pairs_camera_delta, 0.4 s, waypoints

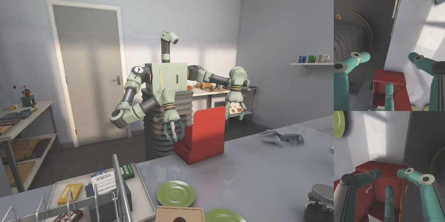R 46 142 845, 20 97 -10, 10 8 99, 36, tips 0 -26 146, 23 13 147, -22 13 146. L 376 32 964, -6 97 24, 92 15 -37, 85, tips 0 50 147, 44 -25 146, -43 -25 147. Base. Camera 1238, -2 -96 -27

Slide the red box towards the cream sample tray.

R: position x=+5 y=+36 z=-2 rotation rx=+0.1 ry=-0.5 rz=-0.2 thumb thumb_x=+0 thumb_y=+0 thumb_z=+0 index index_x=+0 index_y=+0 index_z=-1 middle middle_x=+0 middle_y=+0 middle_z=+0 | L: position x=+0 y=+0 z=+1 rotation rx=+0.0 ry=+0.0 rz=+0.0 thumb thumb_x=+0 thumb_y=+0 thumb_z=+0 index index_x=+1 index_y=+0 index_z=+0 middle middle_x=+0 middle_y=+0 middle_z=+0
